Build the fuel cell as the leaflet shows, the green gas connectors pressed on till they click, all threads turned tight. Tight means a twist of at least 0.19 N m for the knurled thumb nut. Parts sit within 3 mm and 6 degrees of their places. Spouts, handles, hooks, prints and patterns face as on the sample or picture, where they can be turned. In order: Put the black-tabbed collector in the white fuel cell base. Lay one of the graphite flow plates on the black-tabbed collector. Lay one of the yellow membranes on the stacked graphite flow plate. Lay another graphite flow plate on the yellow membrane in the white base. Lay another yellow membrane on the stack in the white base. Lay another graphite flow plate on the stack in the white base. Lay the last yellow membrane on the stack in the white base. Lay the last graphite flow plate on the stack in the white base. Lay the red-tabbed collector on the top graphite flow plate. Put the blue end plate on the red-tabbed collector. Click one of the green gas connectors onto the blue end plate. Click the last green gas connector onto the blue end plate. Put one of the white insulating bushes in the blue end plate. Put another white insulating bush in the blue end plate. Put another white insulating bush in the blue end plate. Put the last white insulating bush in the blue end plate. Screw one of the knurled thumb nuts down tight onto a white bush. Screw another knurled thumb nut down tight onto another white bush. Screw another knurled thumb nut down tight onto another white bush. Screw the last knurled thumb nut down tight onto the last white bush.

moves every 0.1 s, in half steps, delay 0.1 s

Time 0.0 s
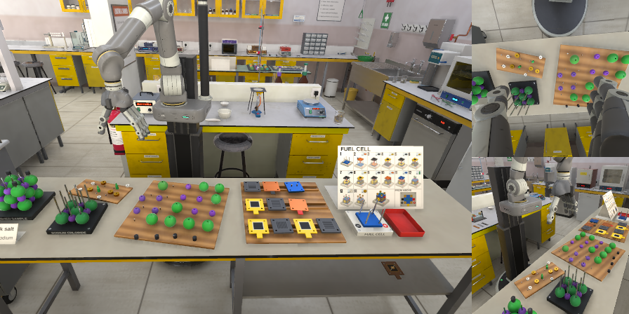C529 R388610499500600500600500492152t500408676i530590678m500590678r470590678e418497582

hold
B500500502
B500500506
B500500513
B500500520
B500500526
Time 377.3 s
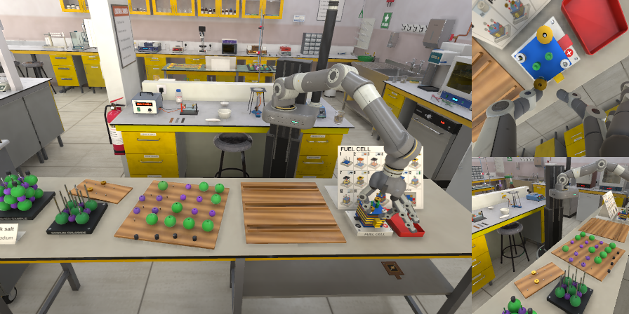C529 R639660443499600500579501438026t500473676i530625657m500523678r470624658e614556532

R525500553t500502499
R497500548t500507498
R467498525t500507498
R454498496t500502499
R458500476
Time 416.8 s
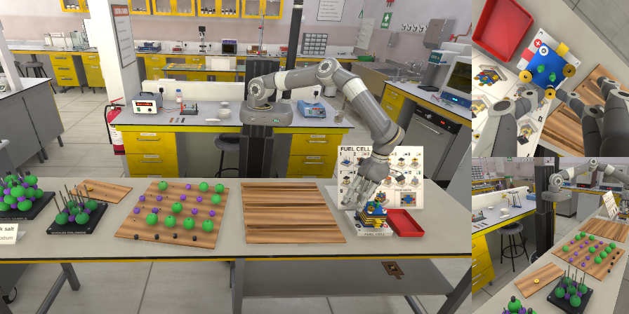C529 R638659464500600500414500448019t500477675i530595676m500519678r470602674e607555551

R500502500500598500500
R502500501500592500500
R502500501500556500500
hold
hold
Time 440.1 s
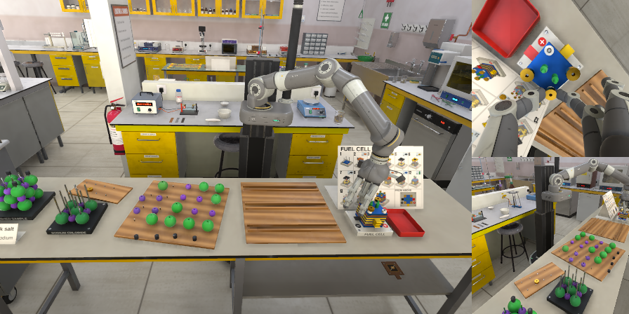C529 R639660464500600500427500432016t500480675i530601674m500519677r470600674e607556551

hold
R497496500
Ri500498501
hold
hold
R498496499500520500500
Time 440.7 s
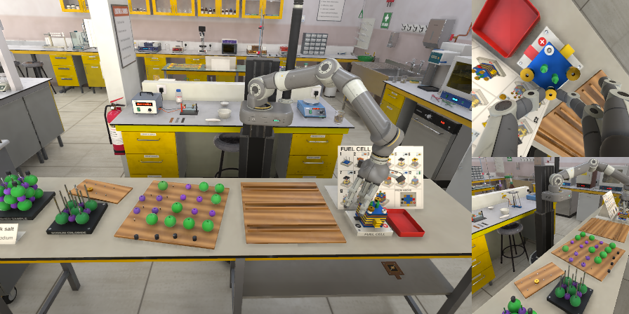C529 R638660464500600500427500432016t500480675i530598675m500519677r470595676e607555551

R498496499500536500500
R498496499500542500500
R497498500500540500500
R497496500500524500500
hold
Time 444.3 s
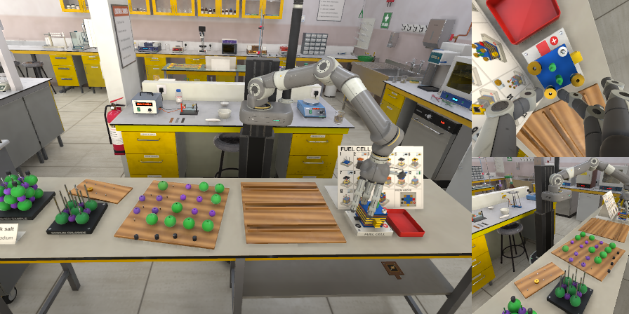C529 R638660464500600500451500413026t500474675i530604672m500524678r470603672e605553549

Rt500499500i500513490r500514490
Ri500510492r500511492
Rr500507494
R500502500i500504497
Rr500501499
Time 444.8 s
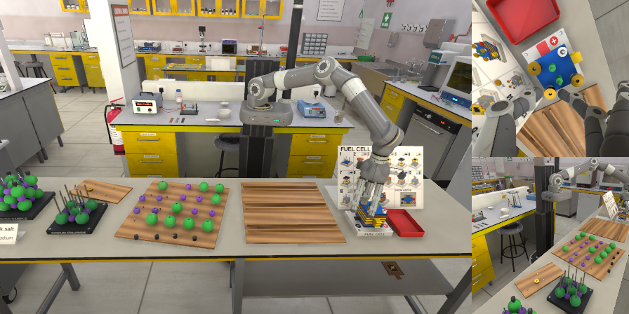C529 R638660464500600500451500413028t500473676i530623659m500525678r470623658e605553549

Ri500501499r500503497
Rr500503497
Rr500505496
Ri500502498
Rt500504500m500495500r500505496
hold
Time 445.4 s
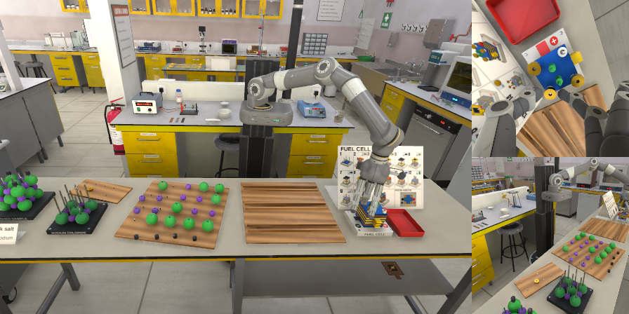C529 R638660464500600500451500413028t500473676i530623658m500525678r470622660e605554549

Rt500504500i500502498
Rt500504500m500495500
Rt500505498i500501498m500492497r500499500
Rt500518493i500499501m500472487r500496503
Rt500529486i500496504m500456474r500493506
Rt500533483i500493505m500452470r500492506
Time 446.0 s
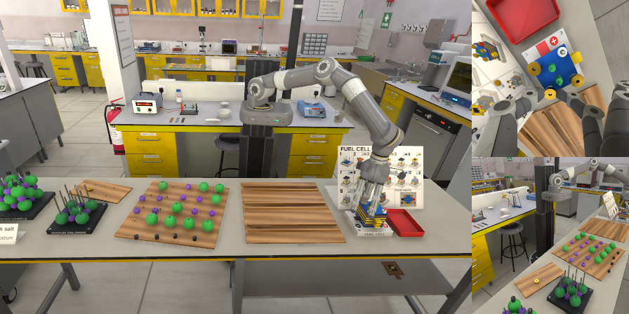C529 R638660464500600500451500413018t500477675i530620661m500519678r470623658e605554549

R499500502500512500500t500533483i500492506r500492506
R499498502500532500500i500492506r500492506
R500498500500544500500i500492505r500492505
R500498500500548500500i500492505m500452470r500492505e514512511
R500498500500540500500i500494504r500492505
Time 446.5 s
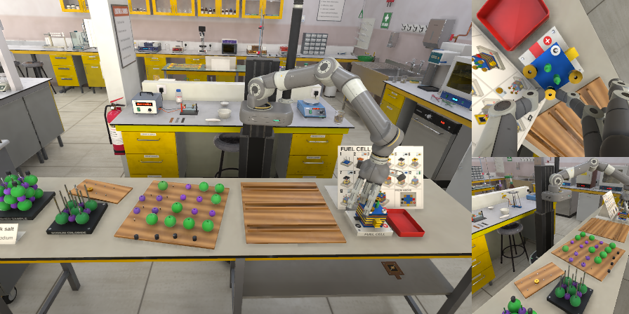C529 R638660464500600500434500425016t500479675i530610669m500518677r470611667e606555550

Ri500493504r500492505
Rr500492505
Ri500497501r500491504
Ri500498501
Ri500497501r500495502
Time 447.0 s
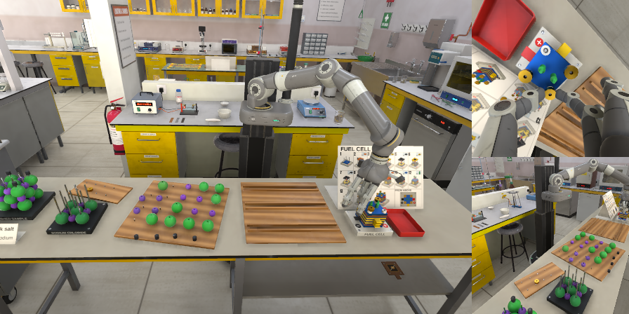C529 R638660464500600500423500437016t500479675i530600674m500518677r470599674e608556551

R500498500500512500500
R500498500500526500500
R500498500501534498500t500533483i500496501m500451469
R500498500501538498500
R500498500500530500500
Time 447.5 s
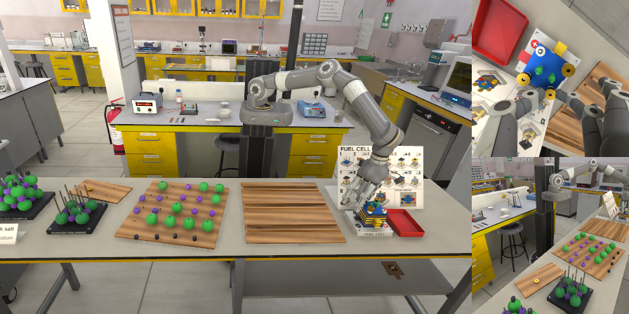C529 R638660464500600500414500449016t500479675i530597675m500518677r470594676e609557552

R500498500500516500500
hold
hold
R500498500500516500500
R500498500500532500500
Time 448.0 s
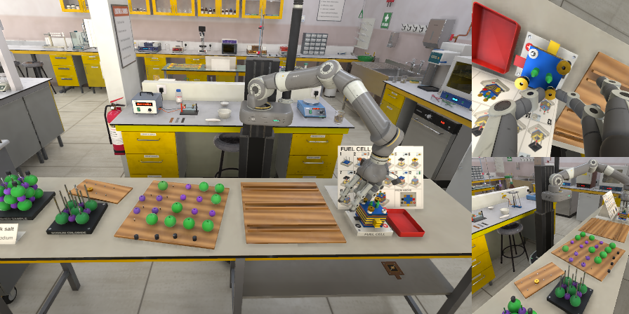C529 R638660464500600500408500461016t500479675i530594676m500518677r470594676e609557552

R500498500500538500500
R500498500500536500500
R500498500500522500500
hold
hold
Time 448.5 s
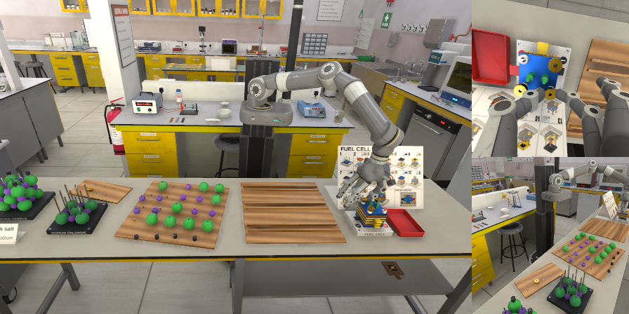C529 R638660464499600500401499487016t500479675i530594676m500519677r470594676e611559553

R500498500500516500500
R500498500500530500500
R500498500500532497500
R499498504501530498500
R500498507500518500500
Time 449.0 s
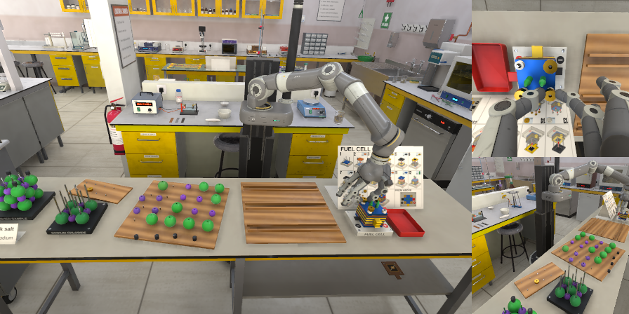C529 R638660463500600500400500503016t500479675i530594676m500518677r470594676e611560553

R501500506500508500500
hold
hold
R499498502500500500500
hold
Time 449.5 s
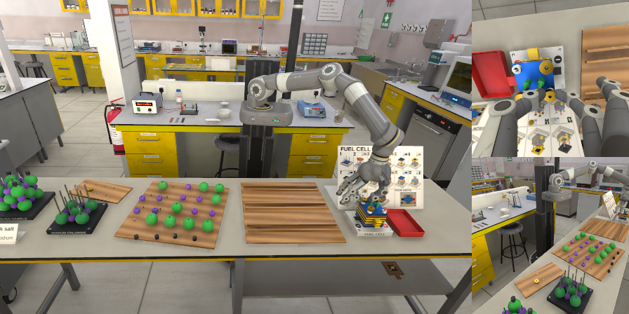C529 R638660463500600499401500511015t500479675i530594676m500518677r470594676e612560554

hold
hold
R499498502500500500500
hold
hold
hold
R499498502500500500500
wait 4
Rt500519492m500471486
Rt500502499m500497499
Rt500499500m500501500
Rt500498500m500502500
Rt500497500m500502500
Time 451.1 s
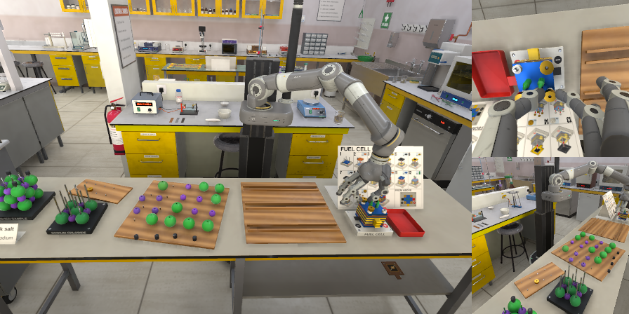C529 R638660463499600499401499510020t500477675i530594676m500520678r470594676e612560554

hold
R500500500i500502499m500502500r500502499
hold
Ri500512494m500502500r500512494
R501498506501502498500i500516491m500502500r500517491
R501498508501490498500t500499500i500521488m500502500r500517490
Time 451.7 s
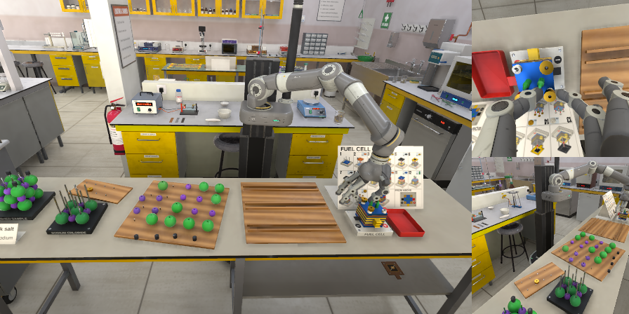C529 R638660463499600499401500511025t500474675i530600673m500523678r470601673e612560554

R501498506501466498500t500499501r500516489
R500498500500448500500i500511492r500513490
R498500499500442500500t500499501i500508493r500510492
R500500500500454500500r500506495
R500498500500478500500i500505496
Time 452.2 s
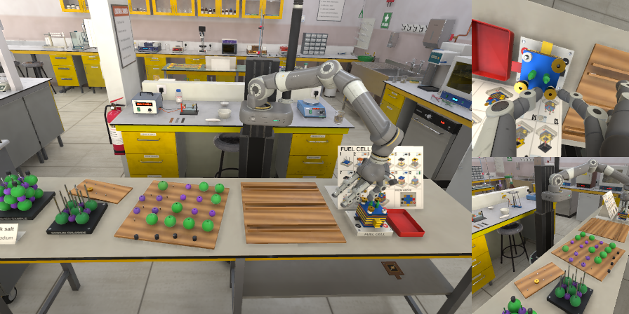C529 R638660464500600500404500472028t500473676i530621660m500524678r470622659e610557553

R500500500500494500500
Rr500501499
R499500502
hold
hold
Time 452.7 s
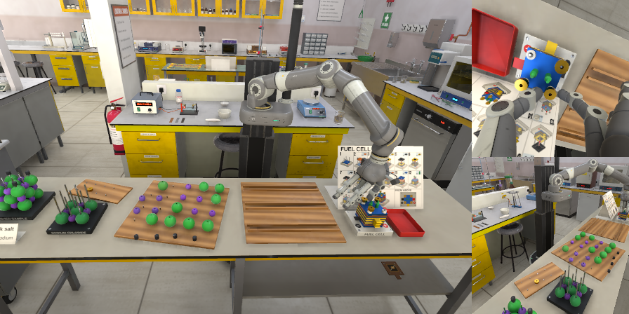C529 R638660464500600500406500466028t500473676i530625657m500524678r470624657e609557552

Rt500506500m500496501
hold
Rm500496500
Rt500501500m500494500
Rt500506498i500499501m500491497r500499501
Rt500519492i500494505m500471487r500495504
Rt500532484i500493506m500455473r500493506
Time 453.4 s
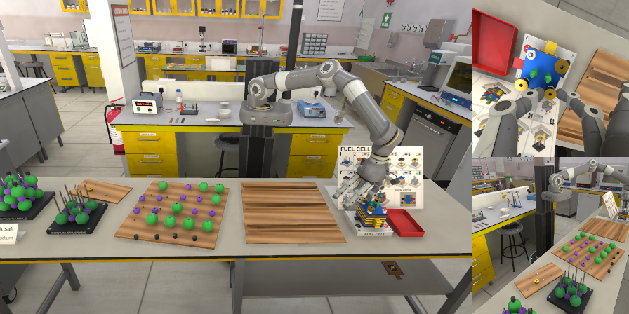C529 R638660464500600500406500467019t500477676i530624657m500520679r470624657e609557552

R500500500t500536480i500493506m500450467r500492506
Rt500535481i500492506r500492506
Ri500492506r500492506
R498498499500510500500t500534482i500492506r500492505
R498498499500532500500i500492505r500492505
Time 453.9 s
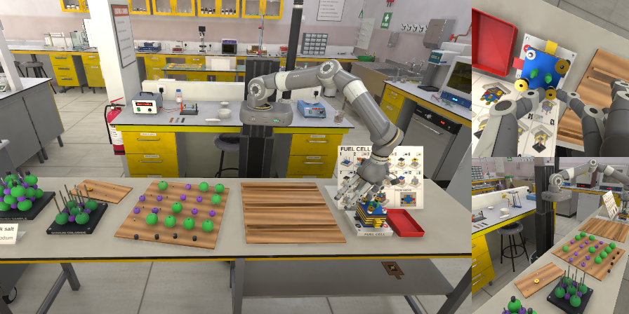C529 R638661464500600500405500468016t500479675i530613666m500519677r470613666e609557552

R498498499500538500500i500492505r500492505
R500498500500522500500i500493504r500492505
Ri500493504r500492504
Ri500494503r500492504
Ri500495502r500493504
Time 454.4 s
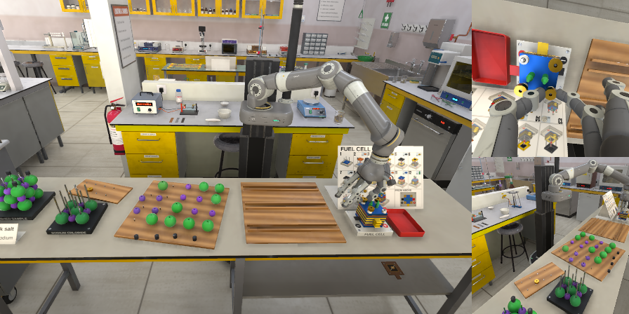C529 R638660464499600500401499486016t500479675i530602673m500519677r470600673e610558553

R498498499501508498500
R498498499501522498500i500496502
R497498500500526500500
hold
R498498506
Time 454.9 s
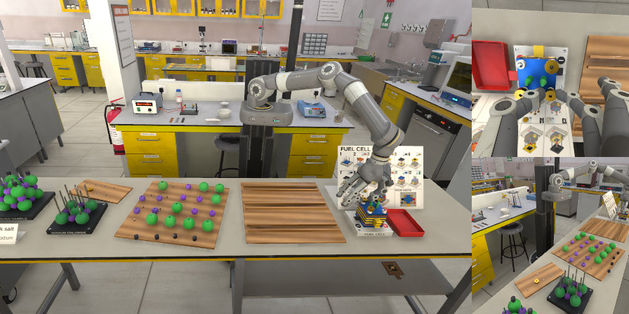C529 R638660463500600500400500498016t500479675i530596676m500519677r470595676e611559553

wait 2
Rt500520492m500470486
R498494506t500502499m500497499
R498486506501498498500t500499500m500501500
R498476506501494498500t500498500m500502500
R500456503500488500500t500497499m500502499
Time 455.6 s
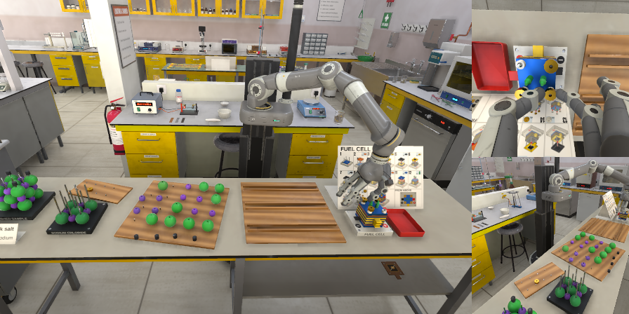C529 R638660463500600500400500498020t500477676i530595676m500521678r470595677e611558553

R506446499500486500500t500495500i500507496m500506500r500507497
R507452498500486500500t500495500i500517491r500517491
R504466498500488500500t500496501i500520488r500521487
R503482500i500519487r500518487
R501494498i500512490r500514489
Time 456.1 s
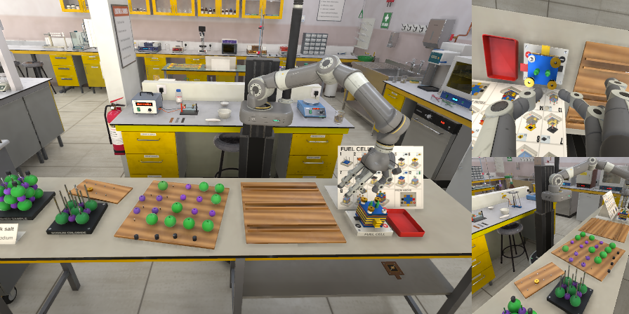C529 R639648463500600500401500486030t500473675i530611668m500526678r470609669e609552554

Rt500499500i500511491r500509492
Rt500499500i500508493r500506495
Ri500507493
Ri500503497 B500500497
B500500490
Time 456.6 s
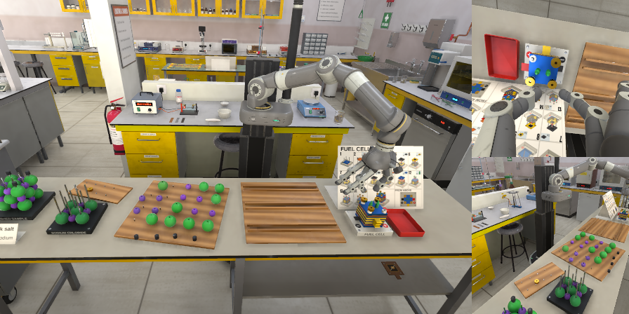C529 R640647463500600500401500486032t500471676i530623659m500526678r470624657e608552554

B500500482
B500500475
R496500499 B500500468
B500500462
B500500456
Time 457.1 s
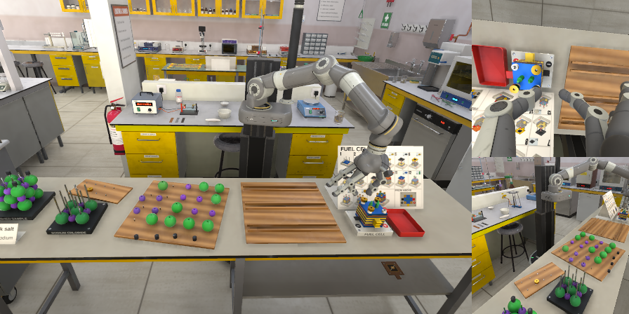C529 R627647456500600500400500494032t500471676i530625657m500526678r470624657e603552549

R498498499 B500500450
B500500444
B500500440
B500500435
B500500431
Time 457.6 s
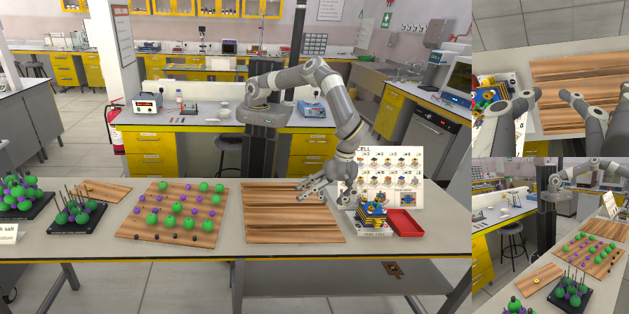C529 R591647442500600500401500514032t500471676i530625657m500526678r470624657e586552538

R497500500 B500500427
B500500424
B500500422
B500500420
B500500419
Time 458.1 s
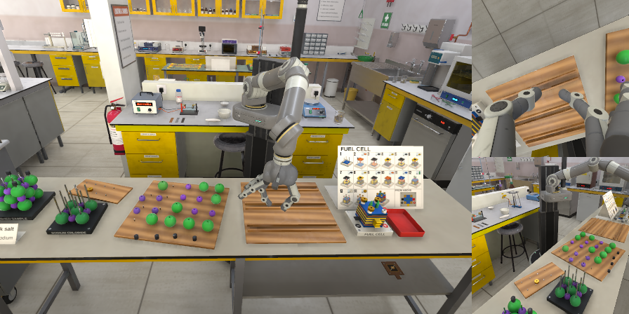C529 R536647435500600500409500541032t500471676i530625657m500526678r470624657e559552528

B500500419
B500500418
B500500419
B500500420
B500500422
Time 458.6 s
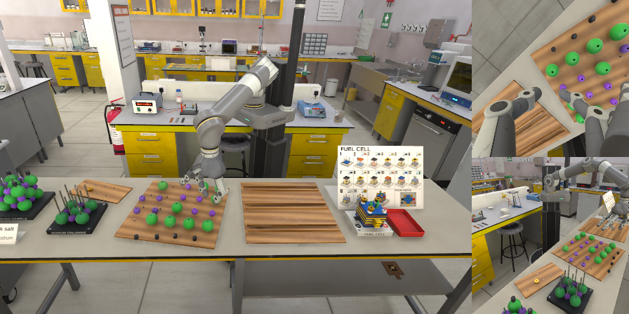C529 R477647445500600500426500568032t500471676i530625657m500526678r470624657e527552527

B500500425
B500500429
B500500432
B500500436
B500500441
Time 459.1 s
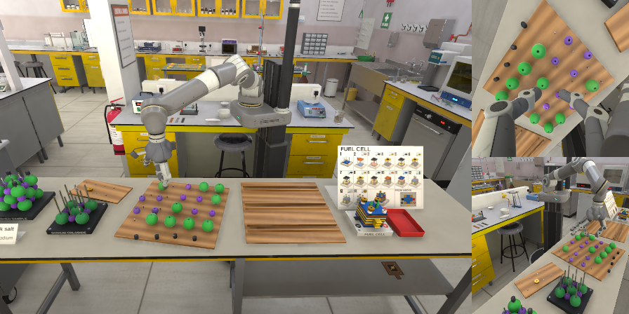C529 R428647471500600500449500586032t500471676i530625657m500526678r470624657e500552534

B500500446
R501500498 B500500452
R501500498 B500500458
B500500464
R503498500 B500500470
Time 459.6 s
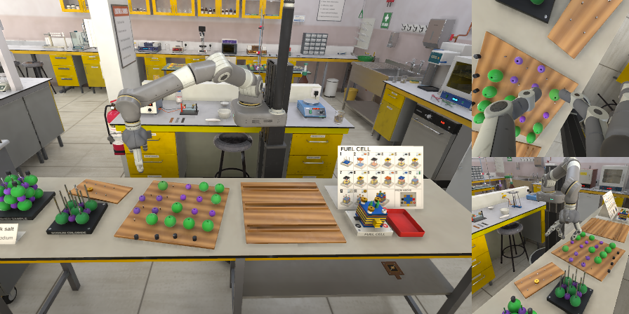C529 R400647496500600499467501594032t500471676i530625657m500526678r470624657e482552544

B500500477
B500500485
R502500497 B500500492
B503500497
B512500500
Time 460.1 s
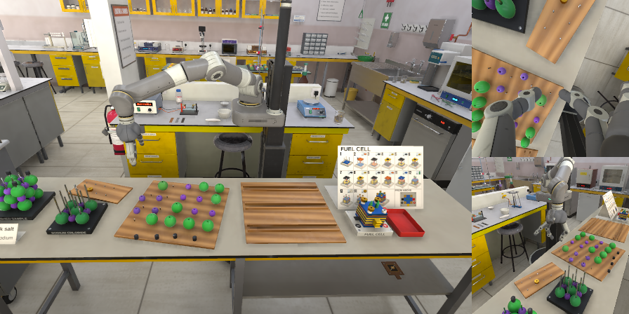C529 R390647507500600499475501597032t500471676i530625657m500526678r470624657e476552549

B525500501
B538500501
B548500500
B555500500
R499500502 B558500500
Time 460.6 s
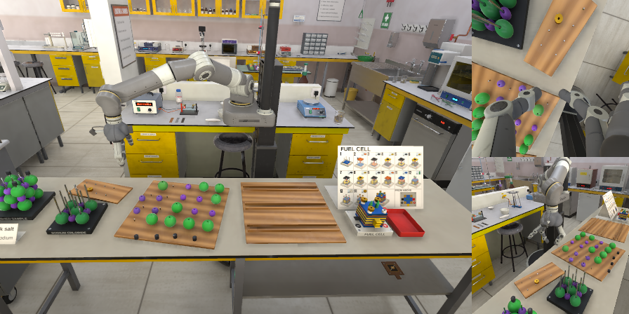C529 R374647506500600500475500597032t500471676i530625657m500526678r470624657e461552548

B559500500
B555500500
B548500500
B538500499
B526500499
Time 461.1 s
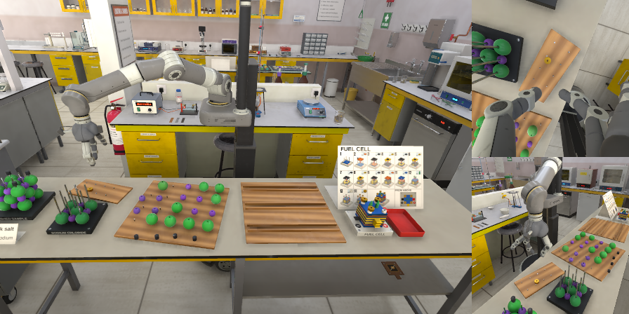C529 R343647505500600500475500597032t500471676i530625657m500526678r470624657e430552547

B513500500
hold
hold
hold
hold
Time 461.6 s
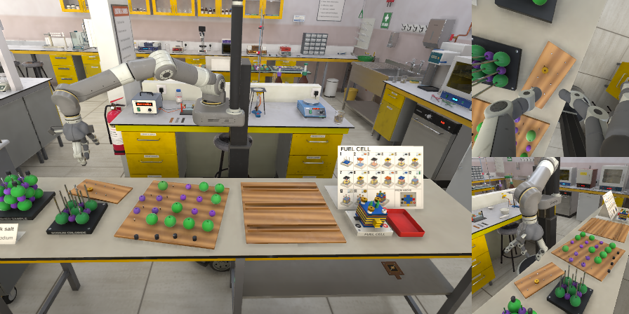C529 R337647505500600500475500597032t500471676i530625657m500526678r470624657e422552547

hold
hold
hold
hold
R498516496500490500500
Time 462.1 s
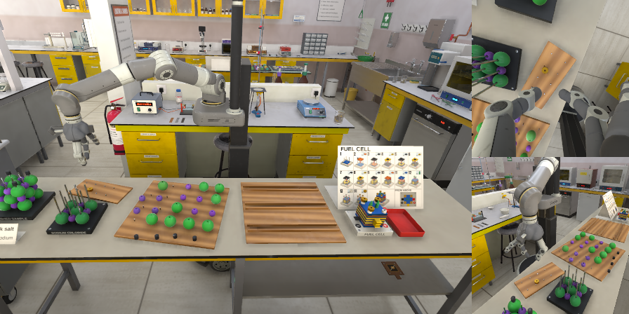C529 R336647505500600500475500597032t500471676i530625657m500526678r470624657e423552547

R497536490500478500500
R497552488500470500500
R496558485500466500500
R496562485500464500500
R495562486499464502500
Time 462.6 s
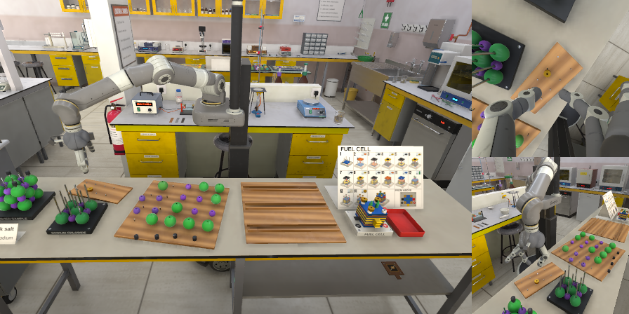C529 R336657502500600500455500589032t500471676i530625657m500526678r470624657e419559546

R496560489499466502500
R499554492500470500500
R499538494500480500500
R500522497499490502500
R500510500
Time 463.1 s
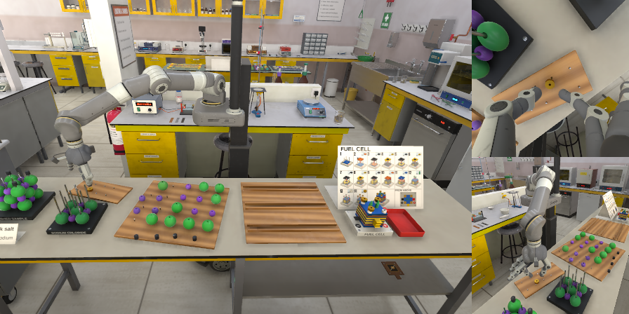C529 R335673499500600501430500572032t500471676i530624657m500526678r470624657e414569546

R502506501
R502502501500500500500
hold
R500498500
hold
